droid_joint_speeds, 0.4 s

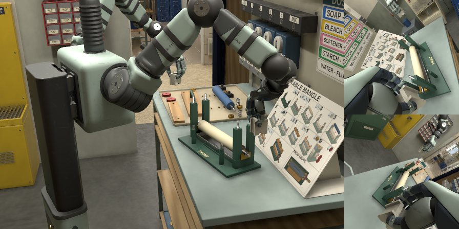R joints 147 20 -45 98 -70 -49 -76, 402 -351 1127, 1 0 -100, 14 99 0, 24, tips 13 20 104, 18 57 105, 3 56 105, -10 56 102. L joints 154 6 -21 116 -47 -27 -62, 443 196 1128, 1 0 -100, -39 92 0, 24, tips 13 -20 104, 18 -56 105, 3 -56 105, -10 -55 102. Torso joints 816. Base. Camera -352 -1198 1605, 45 81 -38, 87 -50 -3

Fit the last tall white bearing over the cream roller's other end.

[-0.08, -0.14, 0.20, 0.02, 0.04, 0.10, 0.07, 0.89, 0.000, 0.000, 0.000, 0.000, 0.000, 0.000, 0.000, 0.000, 0.000, 0.000, 0.000, 0.000, -0.14, -0.01, 0.14, -0.19, -0.05, -0.10, -0.01, 0.89, 0.000, 0.000, 0.000, 0.000, 0.000, 0.000, 0.000, 0.000, 0.000, -0.001, -0.004, 0.001, 0.000, 0.000, 0.000, 0.000]
